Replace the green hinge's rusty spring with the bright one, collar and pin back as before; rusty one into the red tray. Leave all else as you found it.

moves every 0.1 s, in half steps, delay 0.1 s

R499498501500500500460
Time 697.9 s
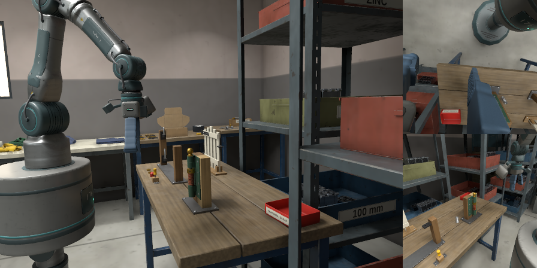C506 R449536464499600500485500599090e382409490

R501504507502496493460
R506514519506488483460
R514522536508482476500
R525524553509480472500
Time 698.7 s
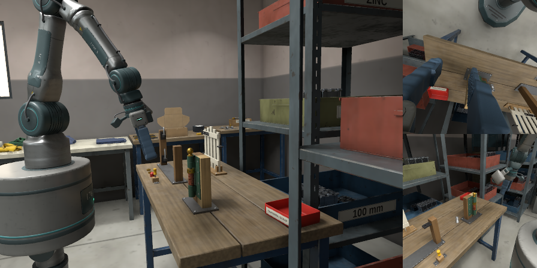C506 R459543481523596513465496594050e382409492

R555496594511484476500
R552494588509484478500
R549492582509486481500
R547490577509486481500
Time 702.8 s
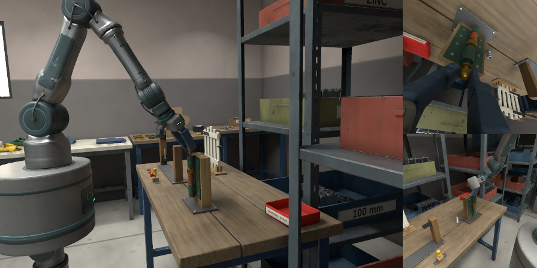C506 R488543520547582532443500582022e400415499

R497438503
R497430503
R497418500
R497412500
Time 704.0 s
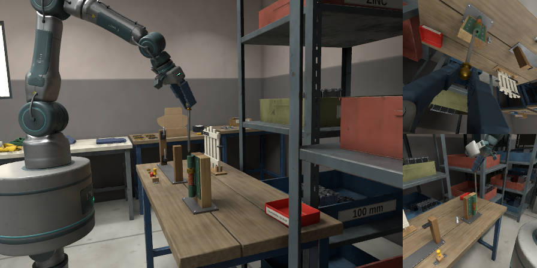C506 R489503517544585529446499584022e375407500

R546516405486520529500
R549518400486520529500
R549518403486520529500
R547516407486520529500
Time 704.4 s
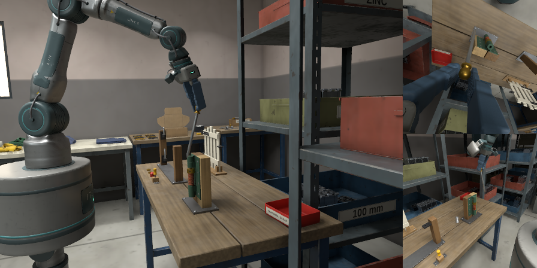C506 R500507497526595515460496591022e391412497

R544510418485520531500
R541506429485518528500
R531498452486516524500
R519494471489512518500
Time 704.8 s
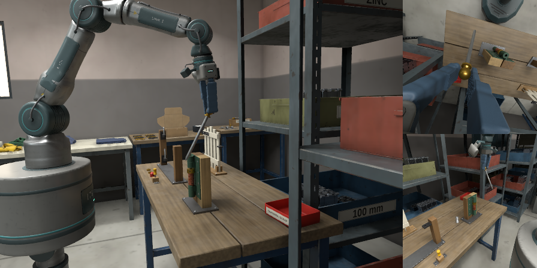C506 R509509481506600503473499596022e411421492

R507492490495506510500
hold
R497496503500500500500
hold
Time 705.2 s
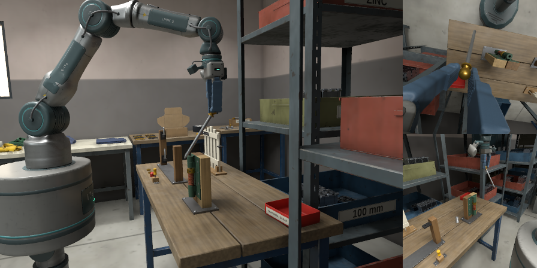C506 R511508478500600500477500597022e418426491

R499498501
hold
hold
hold
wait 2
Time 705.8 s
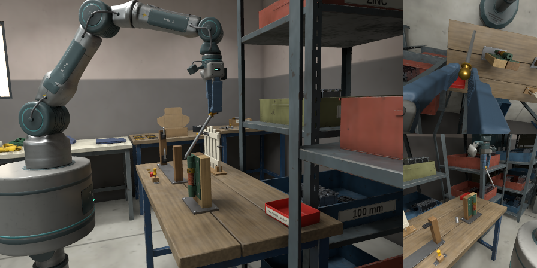C506 R511509478500600500477500597022e418426491

R496496504
hold
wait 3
R499500501
R499510501e506520500
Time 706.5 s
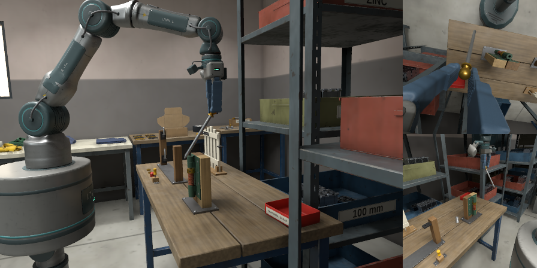C506 R511509478500600500477500597022e418426491

R497522503e506534500
R496534501e506546500
R496540501e506548500
R496550501e507550499
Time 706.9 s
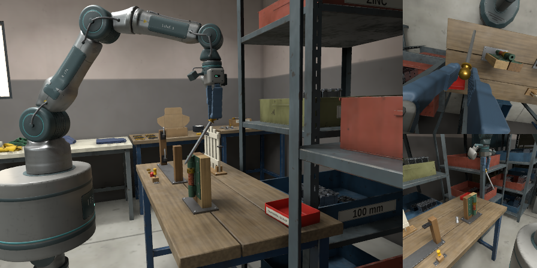C506 R511515478500600500477500597022e418431491

R497554503e508550500
R499548501e508550500
R499542501e506548500
R496536501e506546500
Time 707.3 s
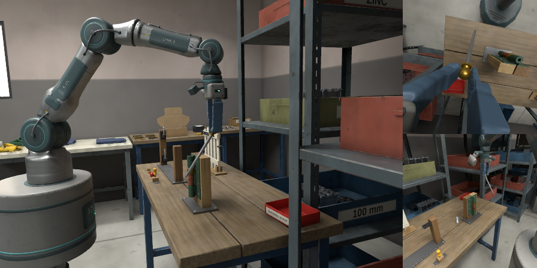C506 R511526478500600500477500597022e418440491

R496538501e506546500
R497536503e506548500
R499540501e506550500
R499542501e506550500
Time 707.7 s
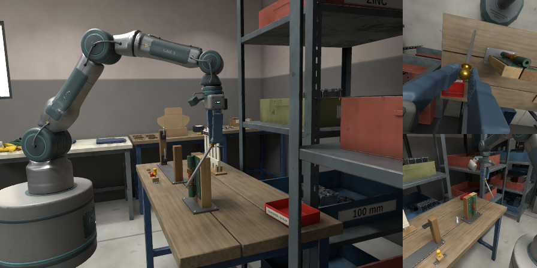C506 R511534479500600500477500597022e418449491

R497540500e506548500
R496540501e506548500
R497540503e506548500
R497538503e506548500
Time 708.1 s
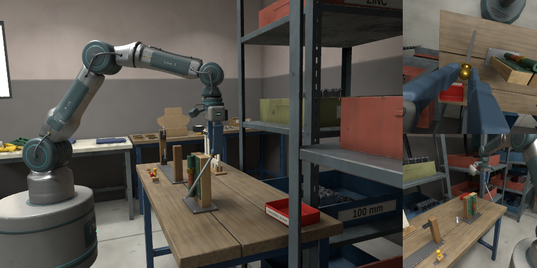C506 R511543478500600500477500597022e418458491

R499540501e506548500
R497538500e506548500
R496540501e506548500
R497538503e506548500
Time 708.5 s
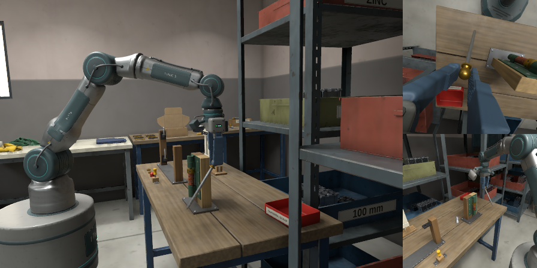C506 R511552478500600500477500597022e418467491

R497540503e506548500
R499538501e506548500
R497532500e504548499
R499522501e503540500
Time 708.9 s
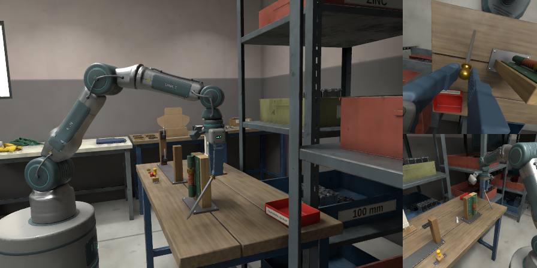C506 R511560479500600500477500597022e418476491

R499510501e504526502
hold
hold
hold
hold
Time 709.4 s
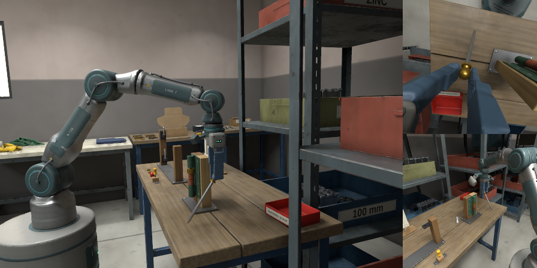C506 R511563478500600500477500597022e418481491

R506510503
R515522505
R522530506
R522526506
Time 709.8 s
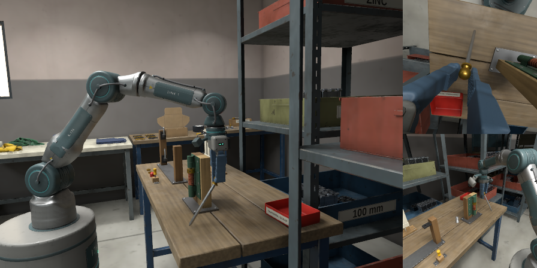C506 R514566479500600500477500597022e420482491

R527528508
R531534510
R535542511
R535544511
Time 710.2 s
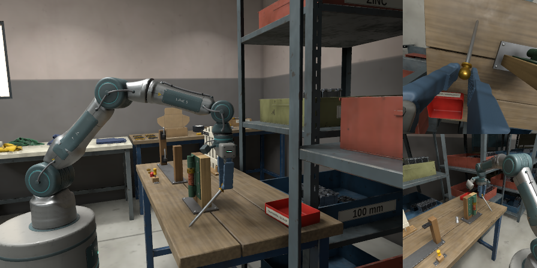C506 R520573480499600500477500597022e426488491

R534546510
R531548507
R525552507
R522552506
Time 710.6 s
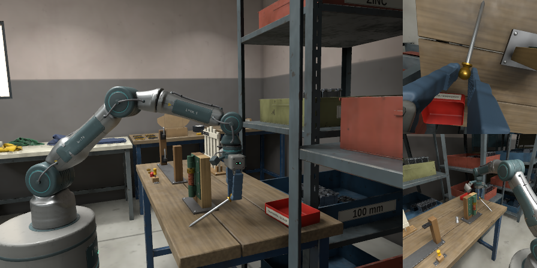C506 R527583482499600500477500597022e434495491

R518554508
R515552505
R510550505
R506540503
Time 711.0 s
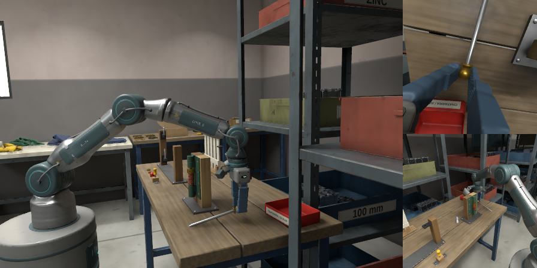C506 R531595483499600500477500597022e439502491

R503522503
hold
hold
hold
hold
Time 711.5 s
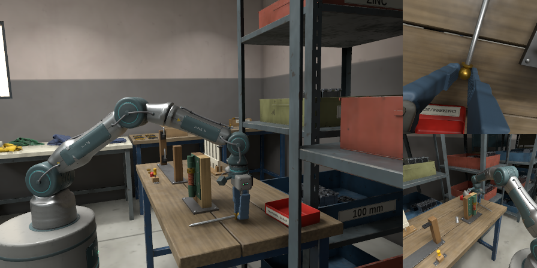C506 R532599483500600500477500597022e441504491

R497498500
R499502501
R499506501
R499508501
R499506501
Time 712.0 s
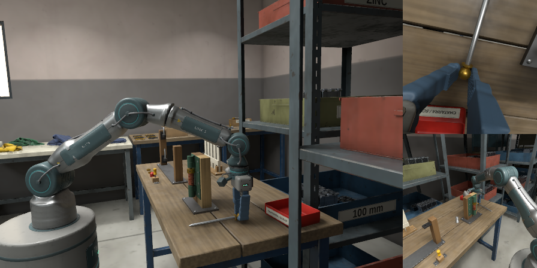C506 R532600483499600500477500597022e442505491

R499506501
R499498501500500500500
hold
hold
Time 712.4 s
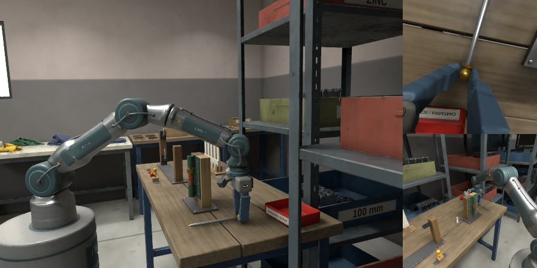C506 R532601483499600500477500597022e442505491

hold
hold
hold
R499498501500500500520
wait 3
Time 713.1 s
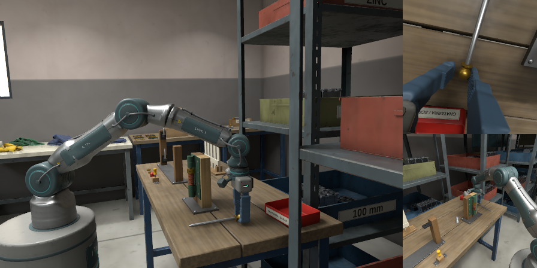C506 R532601483499600500477500597041e442505491

hold
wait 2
R496490504499500499504
R496480507
R496468507
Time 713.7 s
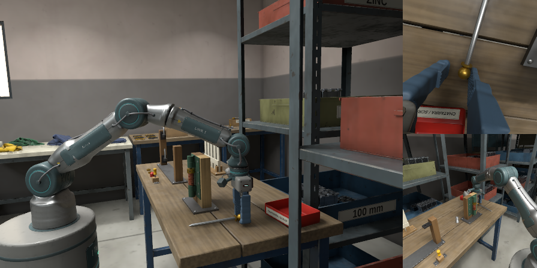C506 R531600483500600500477500597044e442505491

R497460506
R494440505501500499500
R488420508502500496500
R471408510502498493500
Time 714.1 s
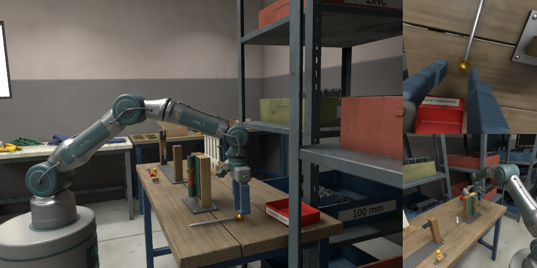C506 R531591485501600500477500597046e439502492

R454412513502496490500
R433422513503494489500
R415438514503494489500
R402454518503494489500
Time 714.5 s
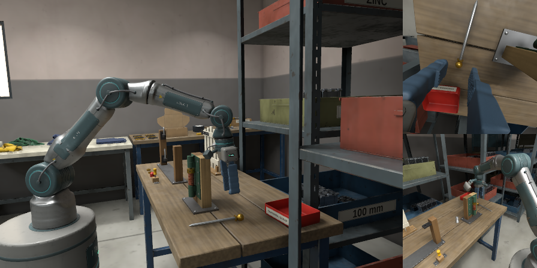C506 R521574487508600502474500597046e426487493

R397468522503494489500
R396478526503496489500
R396486532505496490500
R397492542505496490500
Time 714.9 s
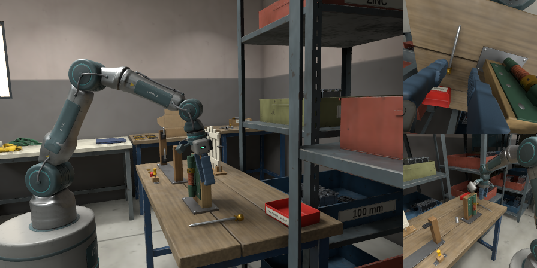C506 R500569491517598505471500596046e404472496

R403494549503494492500
R414492561502496493500
R428490572503496494500
R452486580
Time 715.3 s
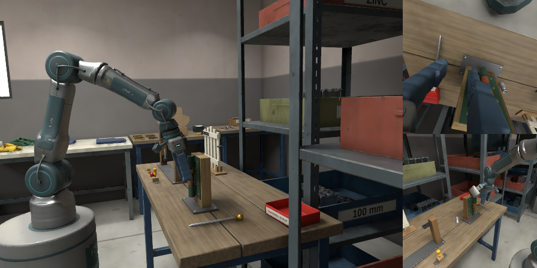C506 R482567502523597507468501595046e383464499

R473482580503498497500
R492482562
R499486542
R502490520
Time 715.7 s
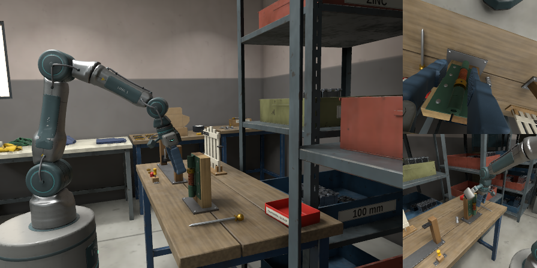C506 R477565516525597508467501594046e375462502

hold
hold
R497498500
hold
hold
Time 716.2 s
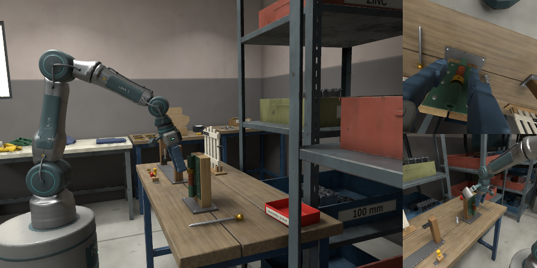C506 R477564517524597509467500594046e375462502

hold
hold
hold
R500498497
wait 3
R513502502
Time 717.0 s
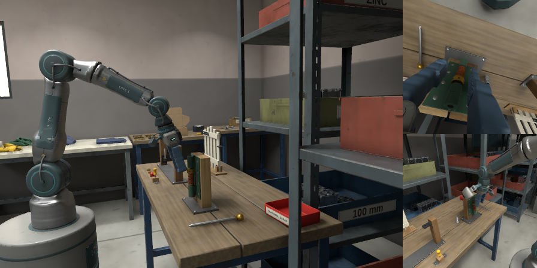C506 R477564517524597509467500594046e375462502

R525508504
R532510505
R530504505
R524500505
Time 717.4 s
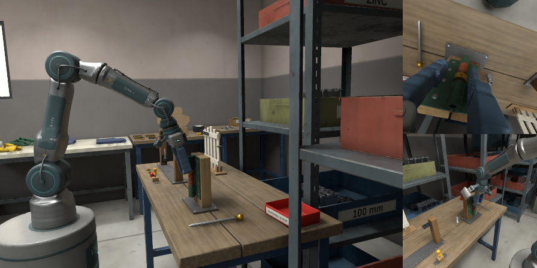C506 R482566518524597509467500594046e380463503

R523498504
R513498502
hold
hold
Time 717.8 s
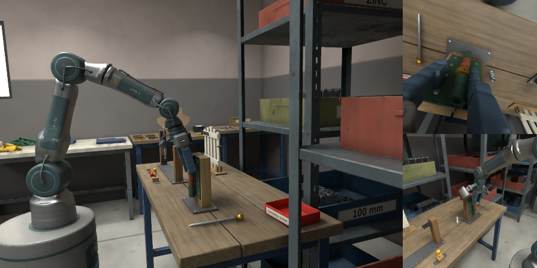C506 R487566519524597509467500594046e384464503

hold
hold
R499498501500500500480
hold
hold
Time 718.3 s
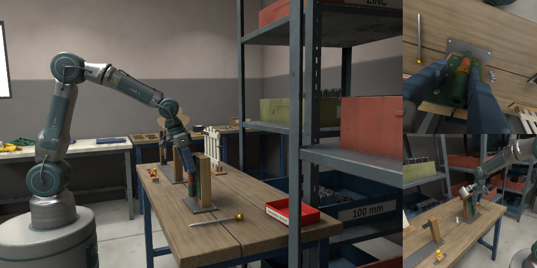C506 R486566519524597509467500594046e384464503

hold
hold
hold
R499492499500500500495
R499488499
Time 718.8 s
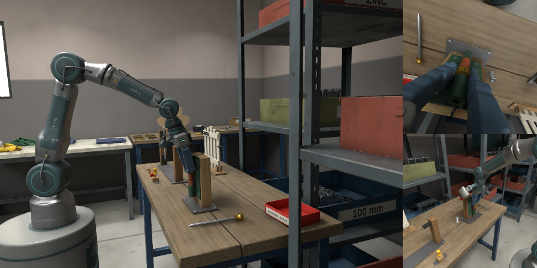C506 R487566519524597509467500594029e384464503

hold
R496494498
R489498497
R480498494
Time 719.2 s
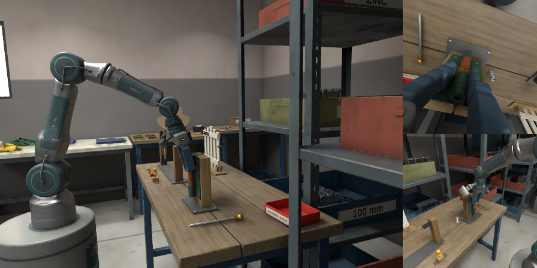C506 R487565519524597509467500594029e384464503

R468496489
R457498486
R457510486500510500500
R462526489500518500500
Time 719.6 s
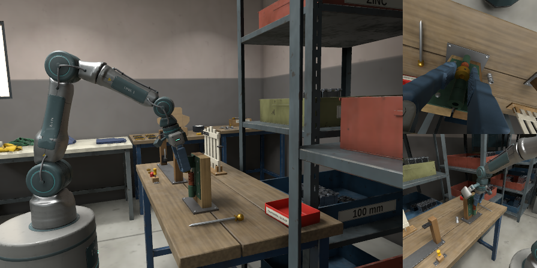C506 R481565517525597509467500594029e379463502

R468552492499524501500
R466574493499526501500
R469590493500526500500
R470594495501526499500
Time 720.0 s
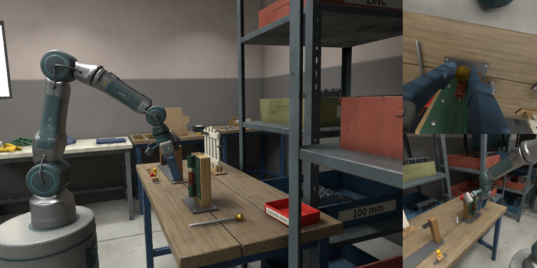C506 R474575515525597504481500598029e377463502

R476588495500524500500
R483576494500520500500
R490554495500512500500
R494534497
